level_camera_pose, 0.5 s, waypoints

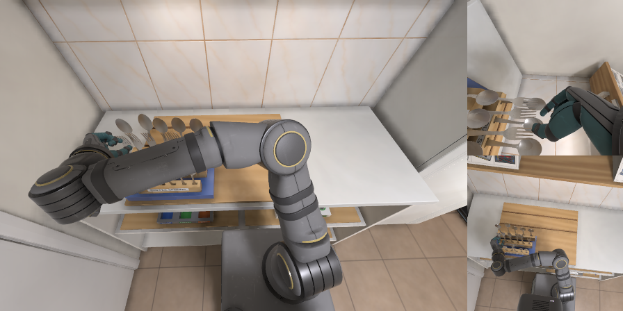R -270 341 291, 24 67 70, -81 -25 52, 9, tips 13 24 104, 13 54 105, 5 37 61. Base. Head -2 53. Camera 596, 0 80 60, 100 0 0
R433585323524567570419475552009t500500500i500500500m500500500 B500500500 E500500

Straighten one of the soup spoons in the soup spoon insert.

R433580340522593529461481590011t500498500i500503500m501500501
